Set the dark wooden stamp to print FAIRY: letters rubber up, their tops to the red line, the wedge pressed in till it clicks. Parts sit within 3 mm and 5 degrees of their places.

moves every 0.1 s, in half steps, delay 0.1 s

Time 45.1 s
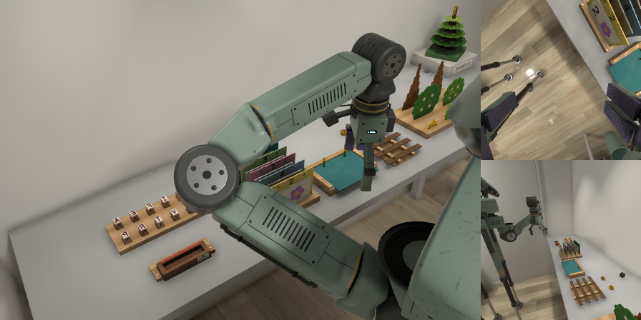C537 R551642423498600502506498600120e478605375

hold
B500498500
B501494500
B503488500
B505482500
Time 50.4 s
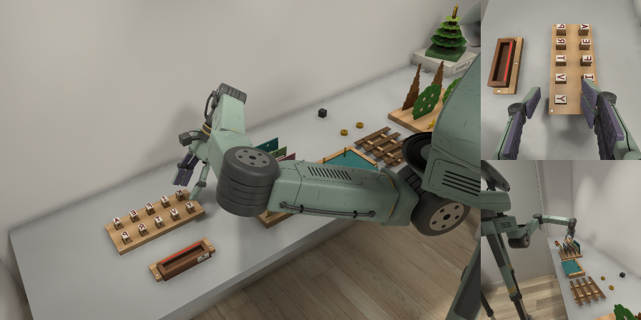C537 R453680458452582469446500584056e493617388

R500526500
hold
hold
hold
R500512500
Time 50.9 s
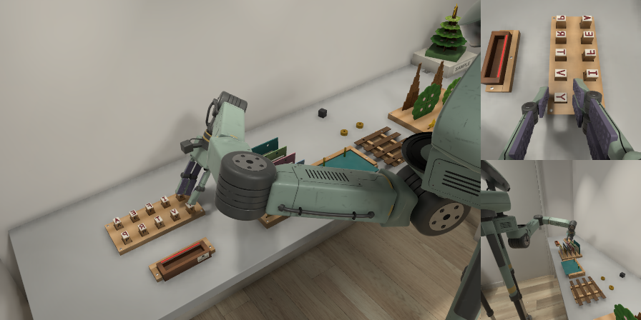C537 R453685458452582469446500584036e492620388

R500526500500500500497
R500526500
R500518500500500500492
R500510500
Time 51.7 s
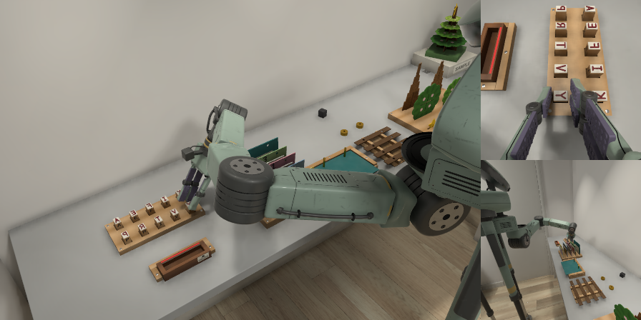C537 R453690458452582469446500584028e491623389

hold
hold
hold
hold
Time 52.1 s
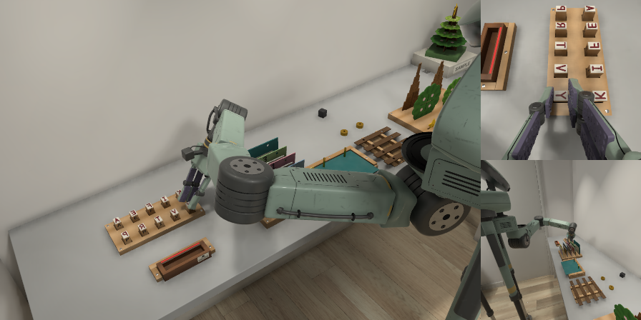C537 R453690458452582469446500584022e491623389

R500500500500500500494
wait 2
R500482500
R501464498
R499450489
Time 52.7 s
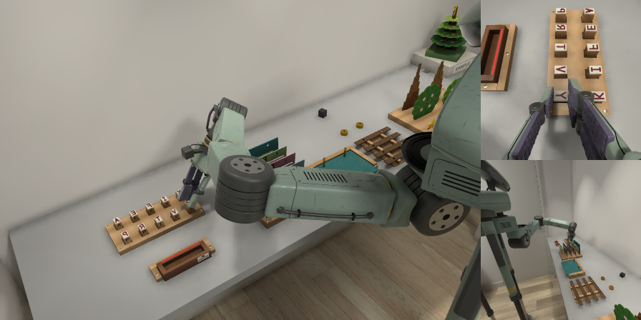C537 R453688458452582469446500584021e492622389

R495450477
R489466448
R485484420
R482496404
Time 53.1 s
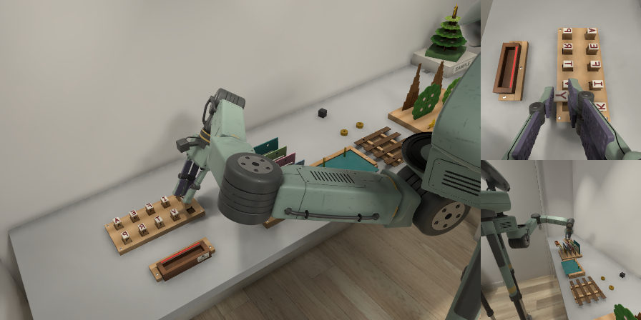C537 R452680450452582469446500584021e494617383

R481500402
R482500404
R482500404
R483500409
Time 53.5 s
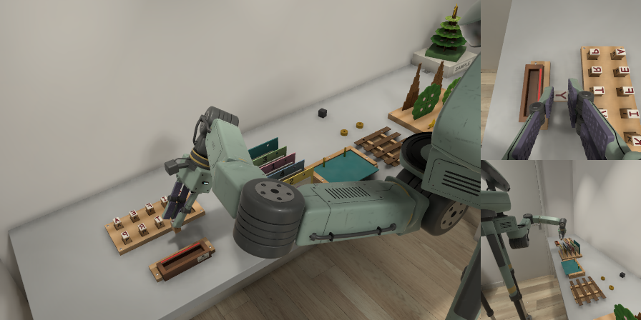C537 R448679429452582469446500584021e501615364

R483502413
R486508431
R492514453
R495510475
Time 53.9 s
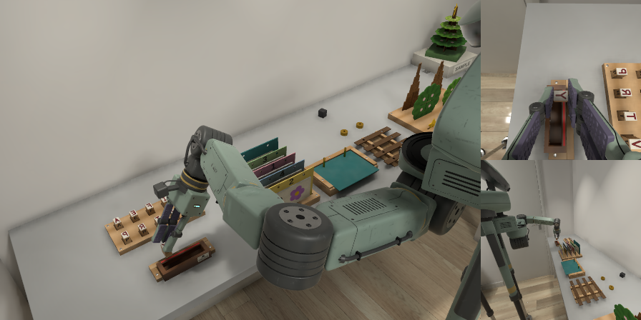C537 R445680413452582469446500584021e509615351

hold
R500500500
hold
R500504500
R500516500
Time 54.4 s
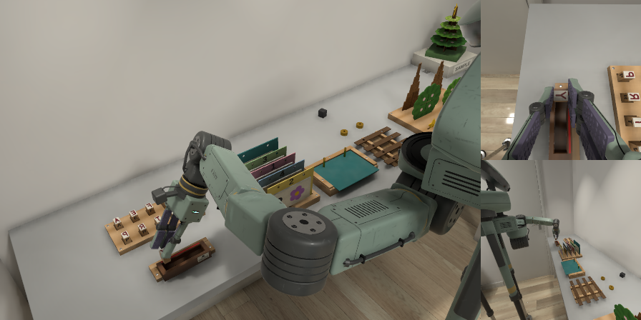C537 R444681411452582469446500584021e510616348

R500528500500498500500
R500530500
R500526500
R500520500
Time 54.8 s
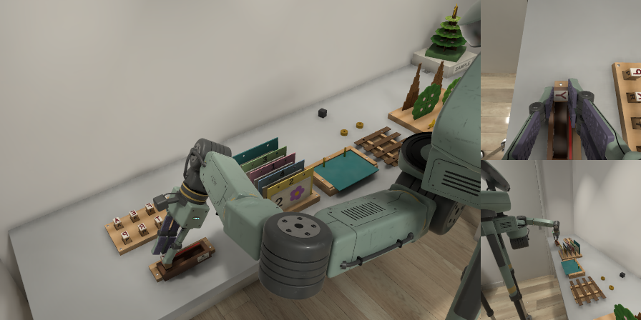C537 R444687411452582469445500584021e509618349

R498516499
R498512499
hold
R500502500
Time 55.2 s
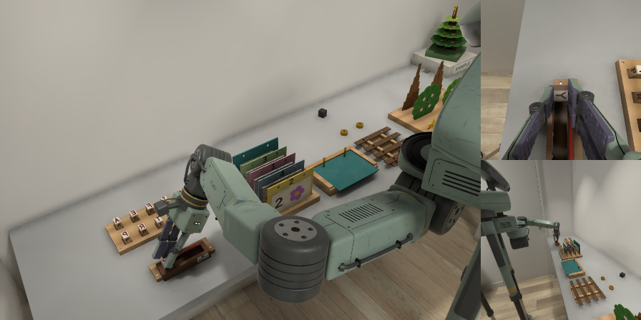C537 R444690411452582469445500584021e508620349

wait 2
R500502500500500500510
R500502500500500500508
R500502500
hold
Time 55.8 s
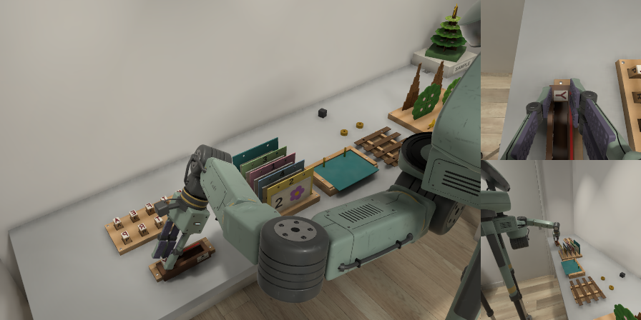C537 R444690411452582469445500584029e508620349

hold
hold
R500484500500500500507
R499468504
R487464521
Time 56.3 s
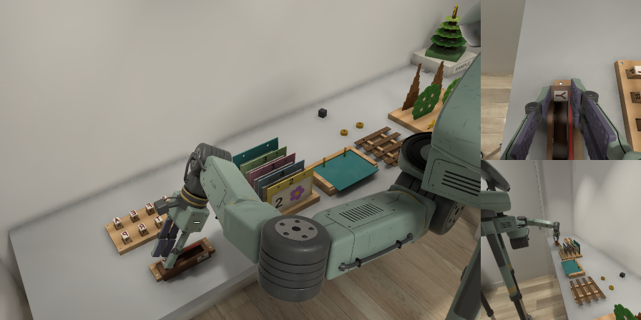C537 R444688411452582469445500584030e509620349

R472472543
R456486566
R445496581
R443500589499502502500
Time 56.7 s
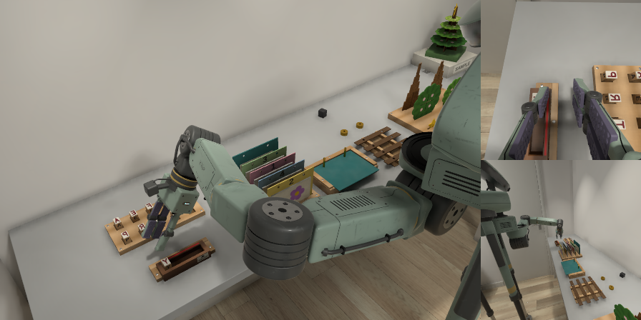C537 R437683422452582469445500584036e504618357

R444502585
R455508570
R467512551
R484510524
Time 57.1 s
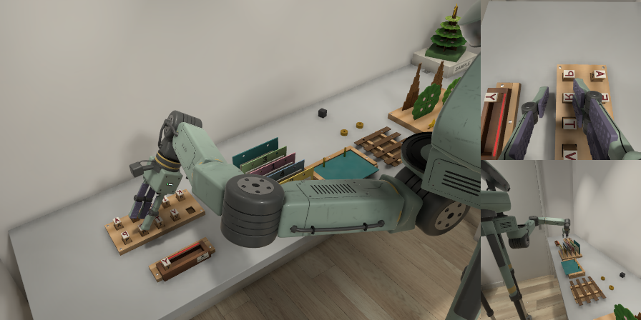C537 R426684438452582468446500584036e495622375

hold
hold
hold
R498514499
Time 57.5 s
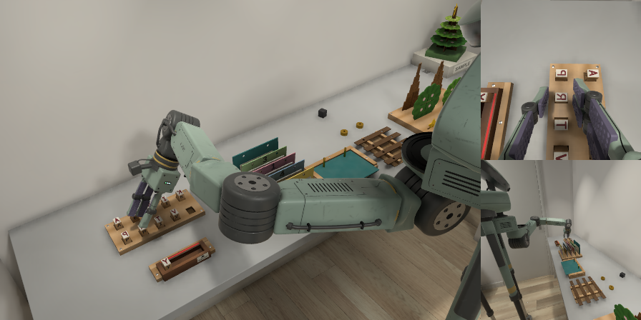C537 R425685440451581469446500584036e494623378

R496526501500500500497
R497528501
R500520500500500500492
R501510498
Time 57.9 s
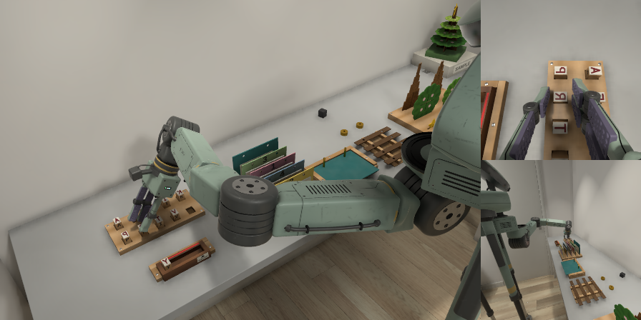C537 R425689440451581469446500584032e493625379

R500504500
R500502500
R500502500501500498488
R500500500
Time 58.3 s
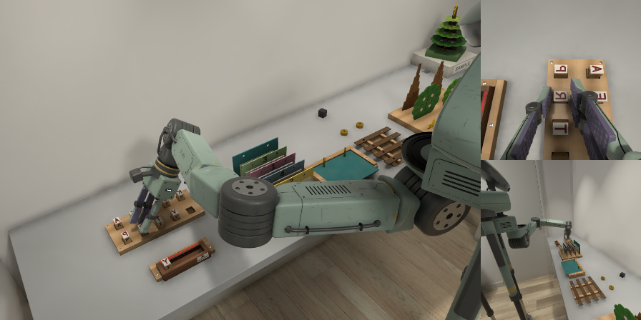C537 R425690440451581469446500584027e493626378

R500500500500500500500
hold
R500500500
R500500500500500500494
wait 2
R500482500
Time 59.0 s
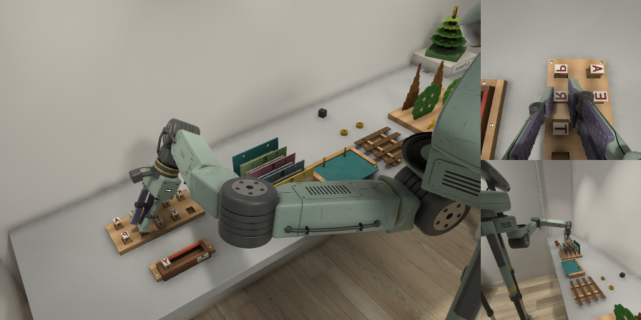C537 R425691440452582469446500584021e493626378

R500464500
R504450495
R513450485
R533464462
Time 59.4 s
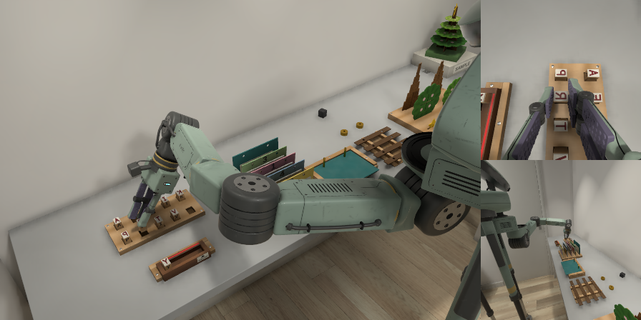C537 R425684440451582469446500584021e494622378

R552484441
R560496431
R562500429
R559502433
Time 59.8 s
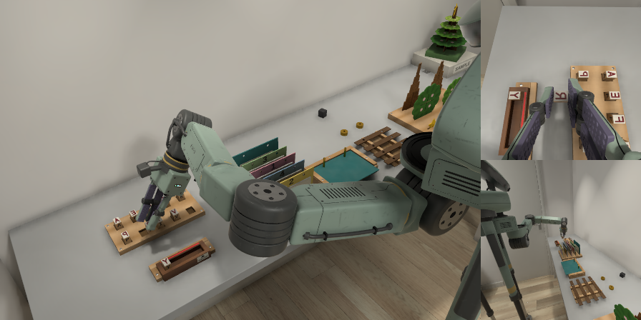C537 R435679429451581469446499584021e500617365

R555504438
R545508449
R530514465
R514512483
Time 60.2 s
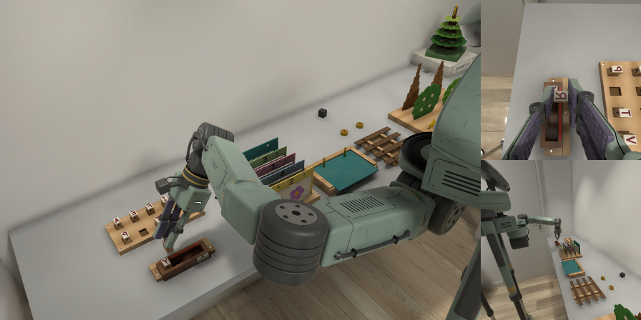C537 R446680416451582469446499584021e509615351

hold
R502500501
hold
R500500500
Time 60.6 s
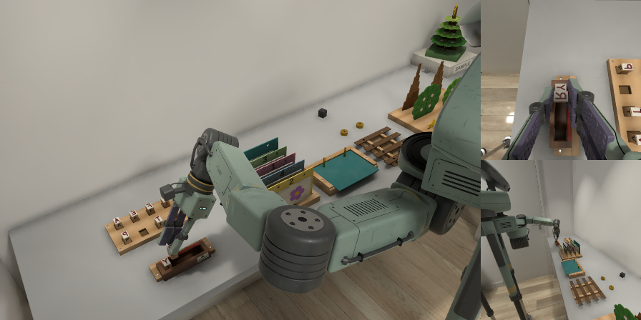C537 R448681413452582469446500584021e510616349

R497504497499500502500
R495510496
R496518499
R500522500
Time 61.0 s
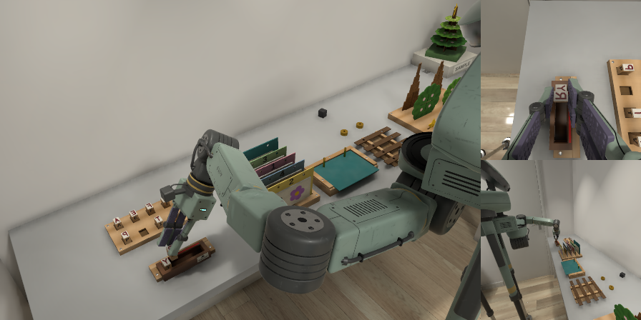C537 R448682413451581469446500584021e510616349

R500524500
R500522500
R498520499
R497518497
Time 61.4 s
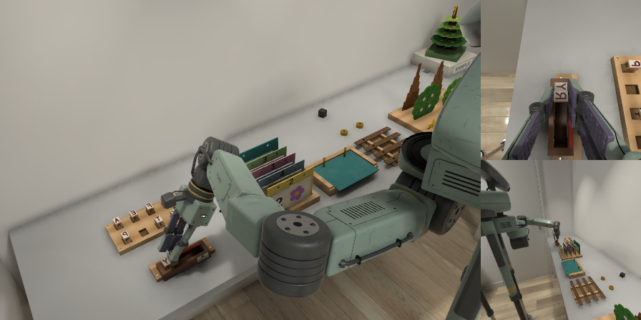C537 R448687413451581468446500584021e509618349

R497512497
R498506499
hold
hold
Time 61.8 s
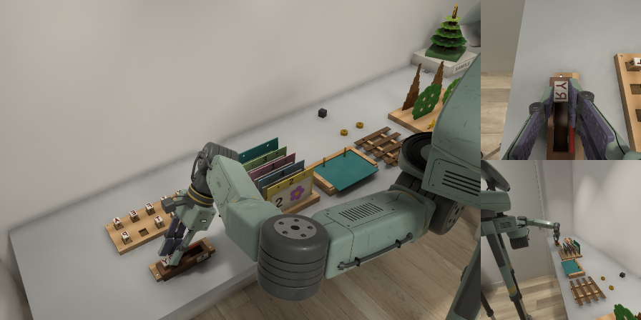C537 R447690413451581469446500584021e508620349

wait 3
R499500497
hold
hold
R498500499500500500510
R498500499500500500508
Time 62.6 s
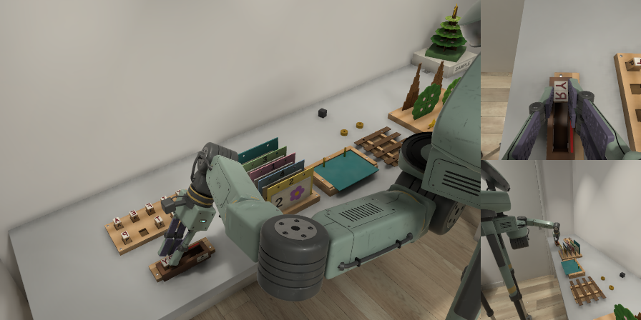C537 R447690413451581469446500584021e508620349

hold
hold
hold
hold
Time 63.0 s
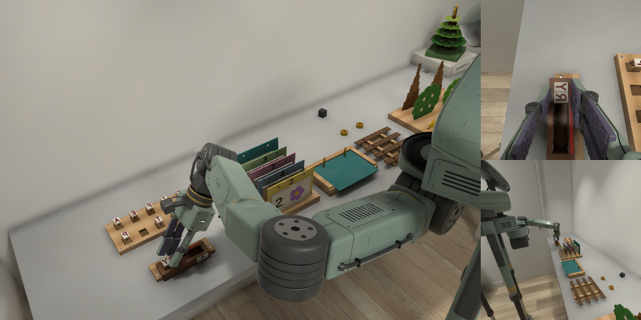C537 R447690412451582469446500584029e508620349

hold
R500484500500500500507
R499468502
R495464522
R490474545
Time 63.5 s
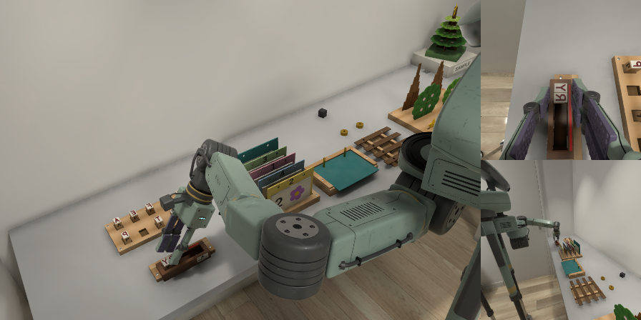C537 R447686413451582469446500584036e509618349

R484486570
R481496588
R480500596
R480500596
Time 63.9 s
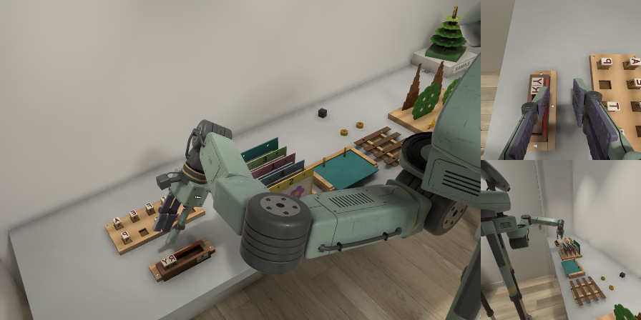C537 R444683427451582469446500584036e502618361

R479500598
R480500596
R480500596
R479502592
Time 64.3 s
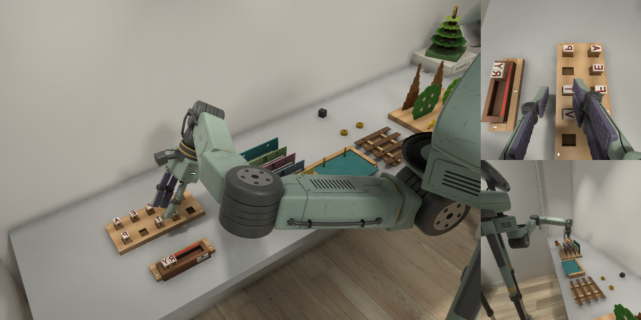C537 R439683448452582469446500584036e494620381

R484508570
R488514551
R494510525
hold
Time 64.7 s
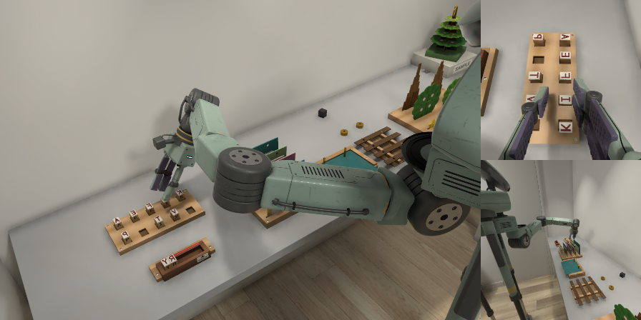C537 R436684464452582468446500584036e491623397

hold
hold
R500514500
R500526500501500498497
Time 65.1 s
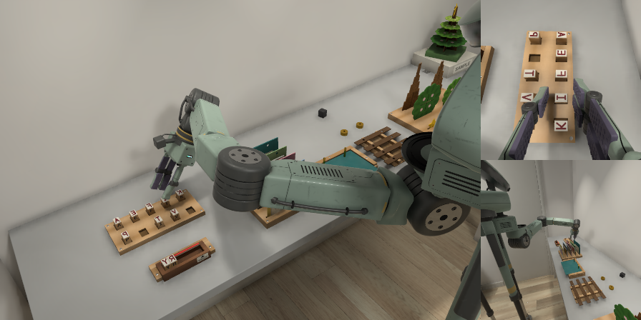C537 R436685465451581469446500584036e490623397

R500528500
R500520500500500500492
R500510500
R500506500
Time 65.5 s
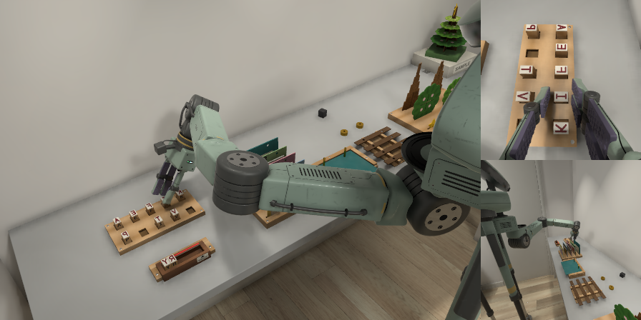C537 R436690465452582469446500584030e490626398

R500502500
R500500500501500498488
hold
R500500500500500500500
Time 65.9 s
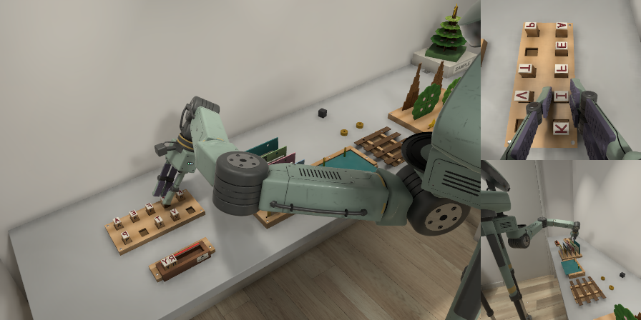C537 R436690465452582469446500584025e490626398

hold
hold
R500500500500500500494
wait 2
R500482500
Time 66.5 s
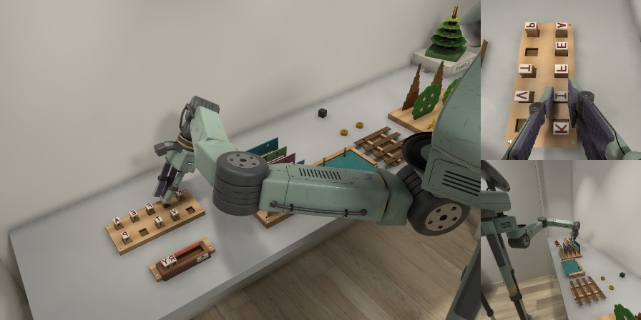C537 R436690465452582469446500584021e490626398

R501464498
R504450489
R508448475
R517464445
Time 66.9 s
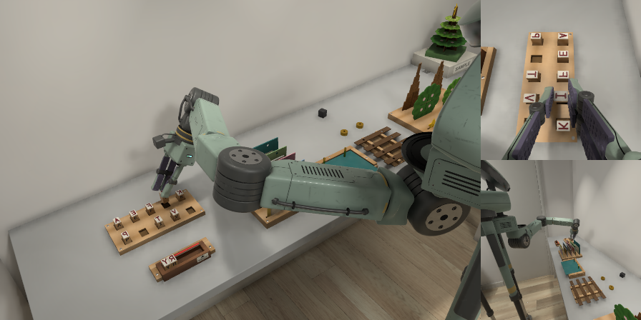C537 R436682463452582469446500584021e491623396

R525486415
R529498402
R532500399
R531502401
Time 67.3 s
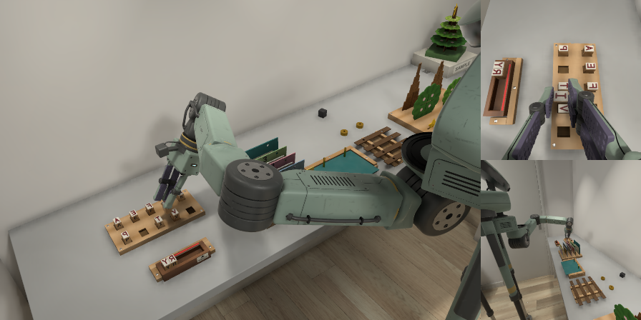C537 R442679446451582470446499584021e494618380

R529502400
R529502402
R529502407
R523508428
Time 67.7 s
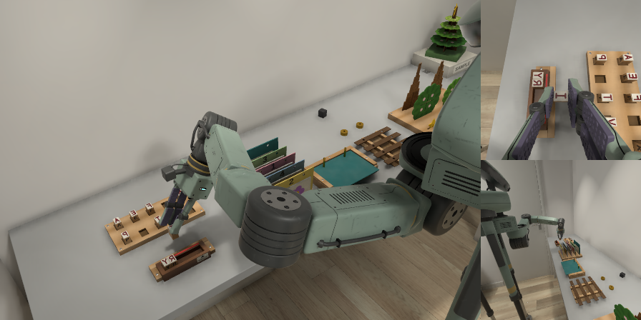C537 R448679425451582469446499584021e503615360

R516514448
R508510475
hold
R500500500499500502500
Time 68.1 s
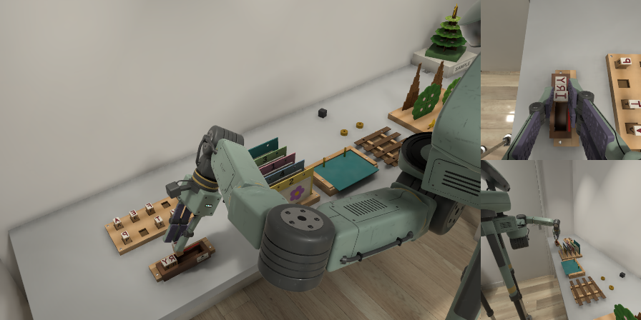C537 R451681415452582469446500584021e510615350

hold
hold
R498516499501500498500
R498530499
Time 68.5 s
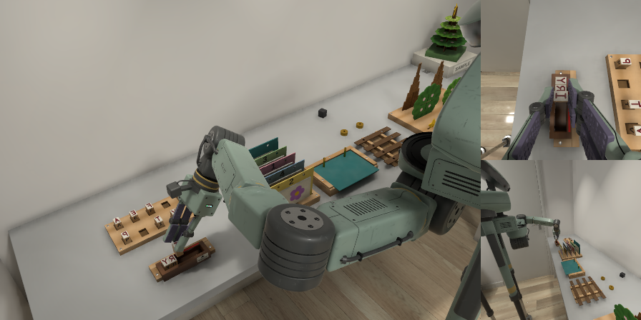C537 R451681415451582469446499584021e510615350

R499532502
R501526503
R498520499
R497516497
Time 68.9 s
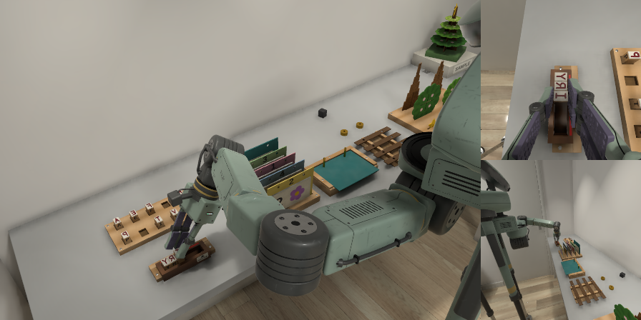C537 R451688415452582469446500584021e508618350

R497512497
hold
R498502499
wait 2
R500502500500500500510
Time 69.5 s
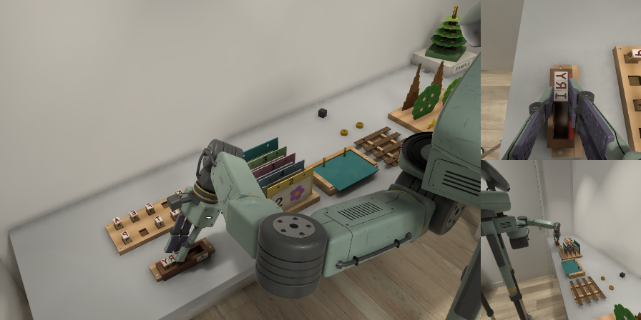C537 R450690415452582469446500584021e508620350

R500502500500500500508
hold
hold
hold
